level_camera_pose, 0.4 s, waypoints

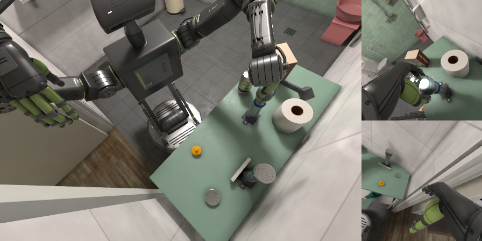R -319 293 201, 0 100 0, 53 0 -85, 96, tips 15 -12 123, 21 106 124, 4 106 125, -13 107 122, -28 104 102. L 234 520 324, -1 100 0, -67 -1 -74, 50, tips 15 -12 125, 24 -78 126, 6 -78 125, -10 -43 56, -22 -41 51. Camera 743, -12 91 40, 99 14 0
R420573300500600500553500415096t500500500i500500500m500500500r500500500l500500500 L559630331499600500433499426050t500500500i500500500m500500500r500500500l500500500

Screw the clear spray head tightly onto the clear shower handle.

R420573300500600500552500414096 L559630331499600500433499425036t501484498i499509499m500506498
